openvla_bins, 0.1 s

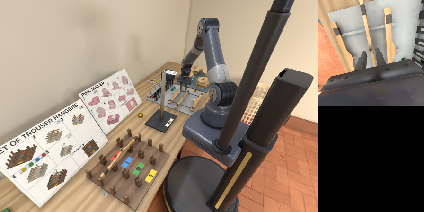R 196 -124 1285, -4 84 54, -92 -24 31, 27. Base. Camera 776, 4 -80 -60

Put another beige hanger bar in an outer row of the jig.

129 131 130 131 130 132 62 128 128 128
